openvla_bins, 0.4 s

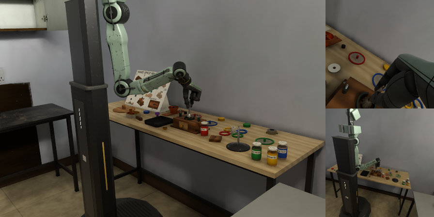R 161 -21 1770, -3 94 34, 74 -21 64, 0, tips 21 42 148, 22 65 150, 8 54 76, -14 51 68. Base. Camera 1391, -3 -97 -25

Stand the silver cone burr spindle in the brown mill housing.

128 134 130 128 128 128 0 128 128 128 128 128 128 128 128 128 128 128 128 128 128 128
